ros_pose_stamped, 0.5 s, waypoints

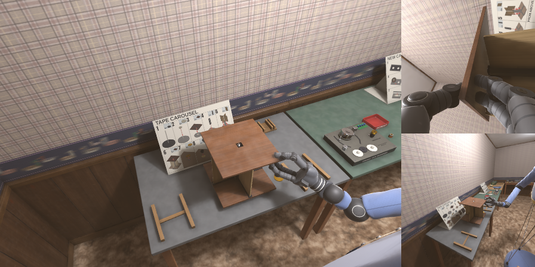R 625 1 251, 57 72 40, 14 40 -91, 7, tips 0 -10 173, 15 18 177, -15 22 177. Base. Camera 30 354 1017, 73 -6 -68, -16 -98 -8
pose: {position: {x: 0.6251, y: 0.0007, z: 0.2513}, orientation: {x: -0.503, y: 0.216, z: -0.220, w: 0.807}}
gripper: {position: 0.0072}
thumb: {thumb_x: 0.0000, thumb_y: -0.0099, thumb_z: 0.1728}
index: {index_x: 0.0152, index_y: 0.0177, index_z: 0.1775}
middle: {middle_x: -0.0152, middle_y: 0.0220, middle_z: 0.1767}
base: {forward: 0.0000, left: 0.0000, turn_left: 0.000}

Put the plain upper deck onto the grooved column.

pose: {position: {x: 0.6258, y: 0.0028, z: 0.2489}, orientation: {x: -0.496, y: 0.213, z: -0.222, w: 0.812}}
gripper: {position: 0.0000}
thumb: {thumb_x: 0.0000, thumb_y: 0.0171, thumb_z: 0.1537}
index: {index_x: 0.0152, index_y: -0.0039, index_z: 0.1701}
middle: {middle_x: -0.0152, middle_y: 0.0110, middle_z: 0.1739}
base: {forward: 0.0002, left: 0.0001, turn_left: 0.000}
